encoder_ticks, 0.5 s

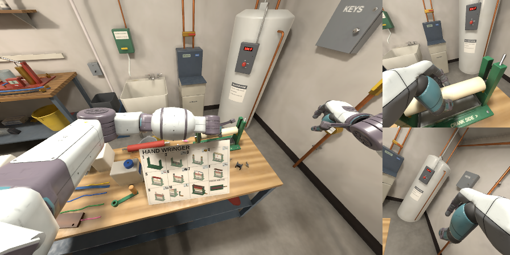R joints 19 64 0 126 24 -66 51, 654 -466 354, 45 -12 -88, 86 -23 47, 23, tips 22 28 153, 22 89 155, 9 54 92. L joints 82 29 -92 103 26 -70 116, 729 -65 146, 18 -38 -91, -93 -37 -2, 38, tips 22 -31 153, 34 -89 154, 9 -90 155. Torso joints 544. Base. Camera 143 13 727, 71 12 -69, 16 -99 0
2267,2777,2047,3481,2320,1297,2627,23,22,28,153,22,89,155,9,54,92,2984,2373,1002,3217,2339,1248,3372,38,22,-31,153,34,-89,154,9,-90,155,544,0,0,2048

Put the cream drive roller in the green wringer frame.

2265,2777,2048,3482,2320,1298,2628,24,22,28,153,23,88,155,9,55,92,2976,2371,998,3213,2329,1254,3378,24,25,-57,146,33,-76,152,8,-77,151,544,0,0,2048
